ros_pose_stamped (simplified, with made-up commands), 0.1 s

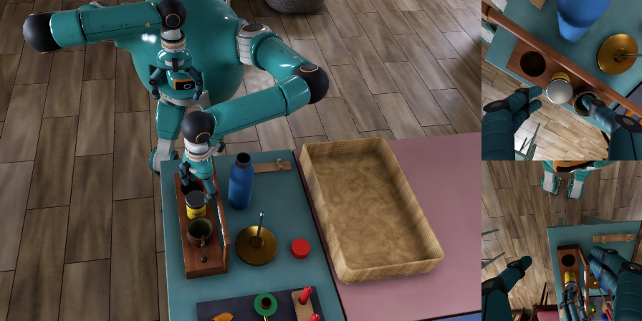R 317 47 281, 8 2 -100, -29 96 -1, 89, tips 0 -55 146, 12 51 146, -12 51 146. L 543 153 170, 0 -1 -100, 65 76 -1, 61, tips 0 40 145, 12 -38 147, -12 -39 147. Base. Camera 1151 300 1069, -63 -4 -78, -15 99 6
right_pose: {position: {x: 0.3173, y: 0.0468, z: 0.2812}, orientation: {x: -0.146, y: 0.988, z: 0.003, w: 0.042}}
right_gripper: {position: 0.0890}
right_thumb: {thumb_x: 0.0000, thumb_y: -0.0547, thumb_z: 0.1455}
right_index: {index_x: 0.0115, index_y: 0.0514, index_z: 0.1465}
right_middle: {middle_x: -0.0115, middle_y: 0.0514, middle_z: 0.1465}
left_pose: {position: {x: 0.5429, y: 0.1535, z: 0.1701}, orientation: {x: 0.345, y: 0.939, z: -0.005, w: 0.002}}
left_gripper: {position: 0.0607}
left_thumb: {thumb_x: 0.0000, thumb_y: 0.0397, thumb_z: 0.1455}
left_index: {index_x: 0.0115, index_y: -0.0377, index_z: 0.1467}
left_middle: {middle_x: -0.0115, middle_y: -0.0385, middle_z: 0.1467}
base: {forward: 0.0000, left: 0.0000, turn_left: 0.000}

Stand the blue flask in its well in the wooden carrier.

right_pose: {position: {x: 0.3231, y: 0.1078, z: 0.2767}, orientation: {x: -0.219, y: 0.973, z: 0.013, w: 0.066}}
right_gripper: {position: 0.0801}
right_thumb: {thumb_x: 0.0000, thumb_y: -0.0516, thumb_z: 0.1461}
right_index: {index_x: 0.0115, index_y: 0.0468, index_z: 0.1466}
right_middle: {middle_x: -0.0115, middle_y: 0.0468, middle_z: 0.1466}
left_pose: {position: {x: 0.5424, y: 0.1760, z: 0.2120}, orientation: {x: 0.344, y: 0.939, z: -0.005, w: 0.001}}
left_gripper: {position: 0.0624}
left_thumb: {thumb_x: 0.0000, thumb_y: 0.0408, thumb_z: 0.1455}
left_index: {index_x: 0.0115, index_y: -0.0389, index_z: 0.1467}
left_middle: {middle_x: -0.0115, middle_y: -0.0396, middle_z: 0.1467}
base: {forward: -0.0001, left: 0.0000, turn_left: 0.000}
